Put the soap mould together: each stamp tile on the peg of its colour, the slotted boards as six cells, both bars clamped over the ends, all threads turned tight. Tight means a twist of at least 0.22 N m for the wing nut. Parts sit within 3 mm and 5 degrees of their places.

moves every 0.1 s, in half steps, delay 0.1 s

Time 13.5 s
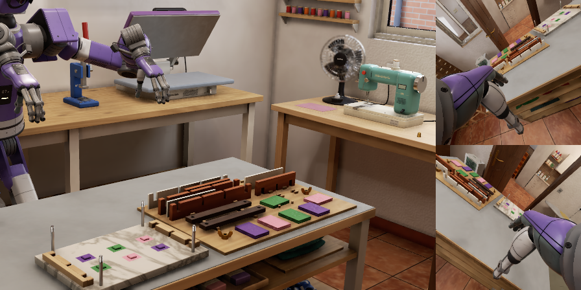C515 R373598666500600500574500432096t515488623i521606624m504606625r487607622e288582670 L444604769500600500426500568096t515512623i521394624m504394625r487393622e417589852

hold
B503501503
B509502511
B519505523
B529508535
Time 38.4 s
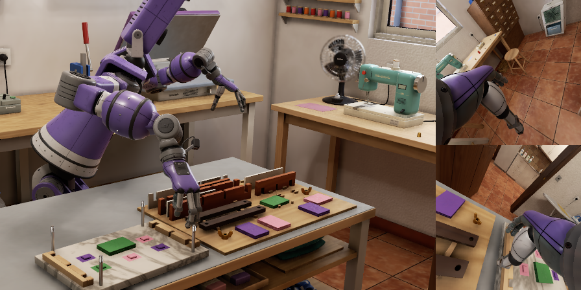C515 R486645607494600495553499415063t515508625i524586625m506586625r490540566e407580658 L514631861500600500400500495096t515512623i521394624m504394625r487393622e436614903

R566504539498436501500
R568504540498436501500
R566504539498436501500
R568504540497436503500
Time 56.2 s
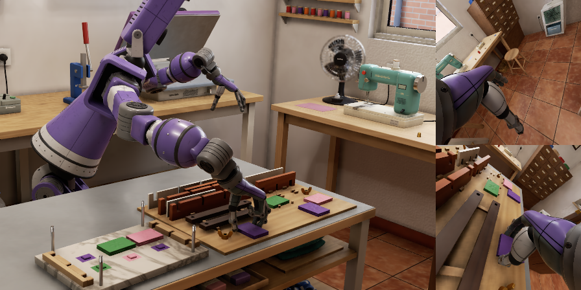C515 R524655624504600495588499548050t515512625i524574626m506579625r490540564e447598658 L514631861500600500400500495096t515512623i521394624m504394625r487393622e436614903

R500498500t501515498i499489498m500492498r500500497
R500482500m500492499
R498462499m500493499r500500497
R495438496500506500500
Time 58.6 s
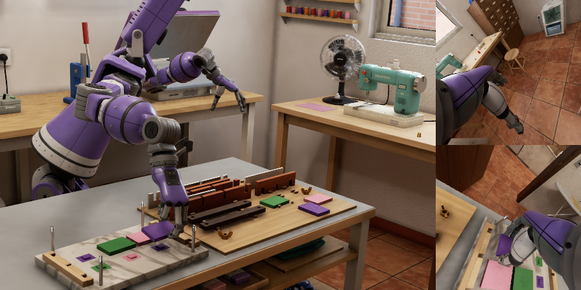C515 R476644587481598510549518415049t515512624i524573625m507578625r490542556e419586655 L514631861500600500400500495096t515512623i521394624m504394625r487393622e436614903

hold
hold
hold
R500508500499498502500
R500518500497496503500
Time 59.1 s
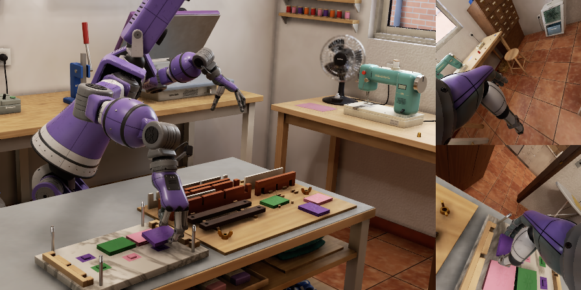C515 R476646588481598510549518415049t515512624i524573625m507578625r490542556e419587655 L514631861500600500400500495096t515512623i521394624m504394625r487393622e436614903

R500520500
R500516500
R500512500500498500500
R500510500
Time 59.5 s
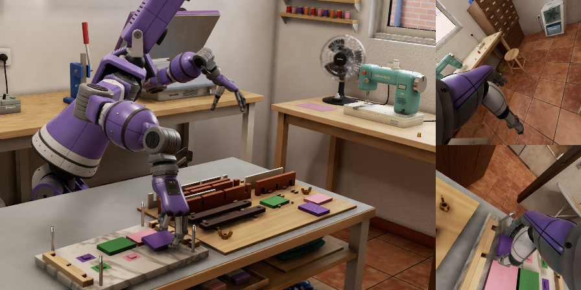C515 R476650587479598508551518416049t515512624i524573625m507578625r490542556e419587655 L514631861500600500400500495096t515512623i521394624m504394625r487393622e436614903

R500506500
hold
Rt502516499i499491499r500501500
hold
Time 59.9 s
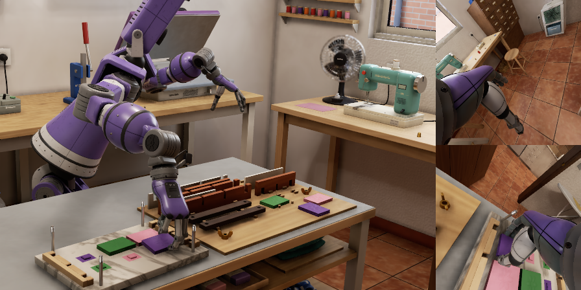C515 R476651587479598508551517416049t515512624i524573625m507578625r490542556e419587655 L514631861500600500400500495096t515512623i521394624m504394625r487393622e436614903

Rt502512499i499493499m499495499
Rt500504500i500498500m500498500
Rt499500500i500501500m500501500r500499500
Rt499499500i500502500m500502500
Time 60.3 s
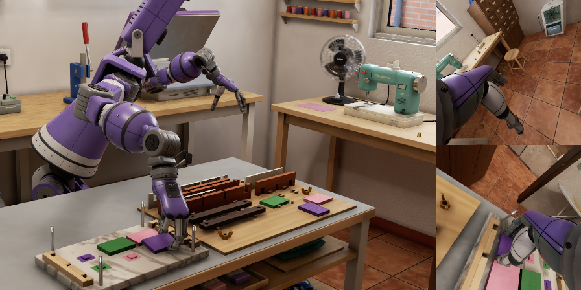C515 R476651587479598508551517416049t516511625i524573626m506578625r490543556e419587655 L514631861500600500400500495096t515512623i521394624m504394625r487393622e436614903

Rt499499500i500503500m500503500
Rt500498500i500503500m500503500
R501502498t500495500i500509500m500505500r500499502
Ri500514500m500506500r500499505
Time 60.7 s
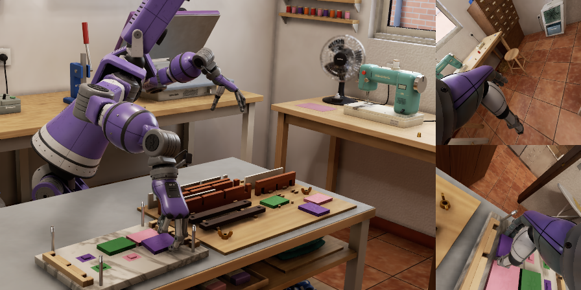C515 R476651588479598508551517416055t515508625i524575625m506581625r490542556e419587655 L514631861500600500400500495096t515512623i521394624m504394625r487393622e436614903

Rt500498500i500516499r500499505
Rt500502500i500515499r500499506
R500500500i500512499r500499505
R500486500
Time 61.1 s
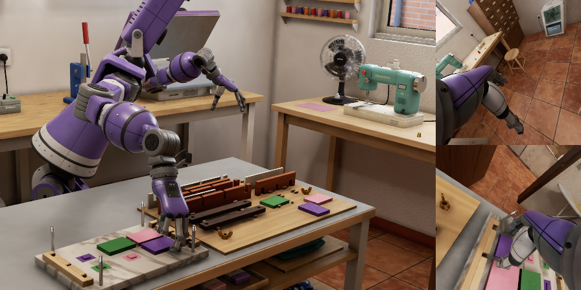C515 R476650587480598507551517416066t515506625i523588625m506586625r490540563e419587655 L514631861500600500400500495096t515512623i521394624m504394625r487393622e436614903

R500464500r500500502
R500436500i500496501e496500499
R503418503i500493501r500500501
R515414513i500493501
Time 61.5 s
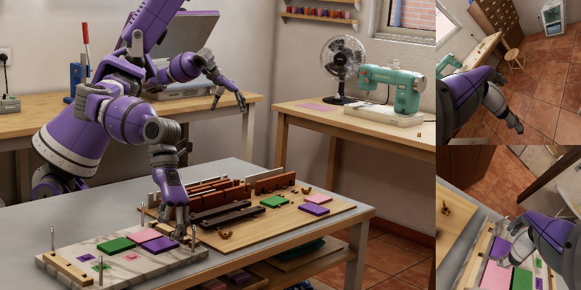C515 R476641587480598508551517416067t515507625i523592625m506586625r490540565e419586655 L514631861500600500400500495096t515512623i521394624m504394625r487393622e436614903

R530422527500498500500
R555452549499496498500
R578478570499496496500
R593502584499494496500
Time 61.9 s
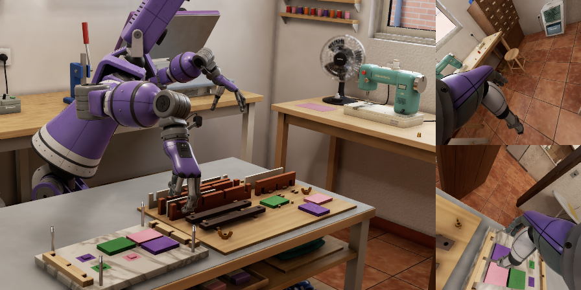C515 R484628595481598507553516417064t515507625i523587626m506586625r490540566e419585655 L514631861500600500400500495096t515512623i521394624m504394625r487393622e436614903

R598516588499494496500
R596522587498494493500
R596522587498494493500
R596522587500494494500
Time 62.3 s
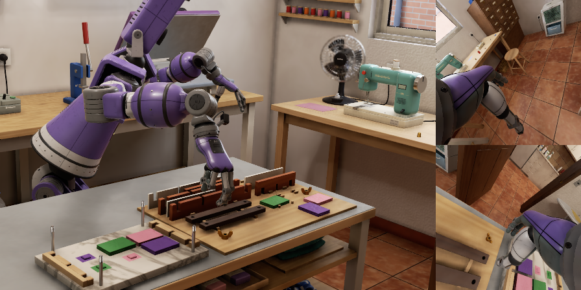C515 R504631613485599504557512419064t515507625i523587626m506586625r490540566e425587655 L514631861500600500400500495096t515512623i521394624m504394625r487393622e436614903

R596522587500494494500
R598524588500494494500
R598522588499494496500
R596520587499494496500
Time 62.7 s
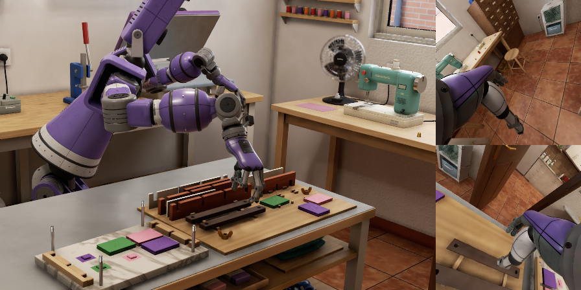C515 R524635631488599503561510421064t515507625i523587626m506586625r490540566e437592655 L514631861500600500400500495096t515512623i521394624m504394625r487393622e436614903

R597522590498494493500e579528522
R595520585498494493500e577524528
R598522588498494493500e583524536
R598524588500494494500e588524543
